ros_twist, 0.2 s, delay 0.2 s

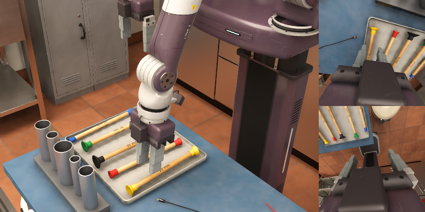R 334 -105 1076, 0 0 -100, 0 -100 0, 94. L 506 168 924, 11 -1 -99, 4 -100 1, 34. Base. Camera 922 736 1554, -51 -65 -56, -78 62 -1

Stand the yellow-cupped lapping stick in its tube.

right_twist: {linear: {x: 0.000, y: 0.000, z: 0.000}, angular: {x: 0.00, y: 0.00, z: 0.00}}
right_gripper: {position: 0.094}
left_twist: {linear: {x: -0.005, y: 0.004, z: -0.098}, angular: {x: 0.02, y: 0.28, z: 0.00}}
left_gripper: {position: 0.034}
cmd_vel: {linear: {x: 0.000, y: 0.000}, angular: {z: 0.00}}
